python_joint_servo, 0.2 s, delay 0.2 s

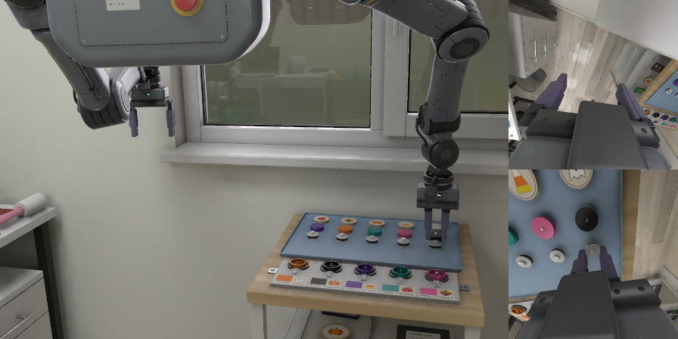R joints 57 52 -108 58 -43 4 110, 429 -512 38, 0 0 -100, -17 -99 0, 26. L joints 34 -5 11 73 -32 -109 25, 599 229 264, 0 0 -100, 0 -100 0, 94. Torso joints 700. Base. Camera -943 -260 586, 95 13 -27, 12 -99 -4
right.servo_j([1.003, 0.911, -1.878, 1.008, -0.742, 0.070, 1.924])
right.gripper.move(0.026)
left.servo_j([0.592, -0.088, 0.184, 1.279, -0.564, -1.901, 0.434])
left.gripper.move(0.094)
torso.move(0.700)
base.move(0.000, 0.000, 0.000)

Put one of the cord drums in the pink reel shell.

right.servo_j([0.981, 0.887, -1.873, 0.969, -0.729, 0.081, 1.927])
right.gripper.move(0.008)
